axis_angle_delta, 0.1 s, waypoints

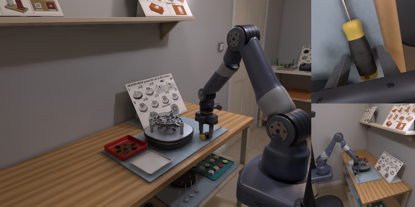R 465 -131 30, 1 -1 -100, -100 4 -1, 48. Base. Camera -108 803 571, 67 -67 -31, -72 -69 -5

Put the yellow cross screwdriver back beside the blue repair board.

position: -0.1 0.0 3.0; rotation: 0.02 -0.51 0.86 0.5
base: 0.0 0.0 0.0
